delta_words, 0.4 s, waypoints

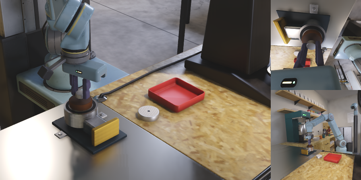R -131 575 966, -1 100 0, -87 -1 49, 23. Camera 1597, 1 51 86, 100 -3 0

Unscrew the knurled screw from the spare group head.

R down 2 tipaway 0 open 17
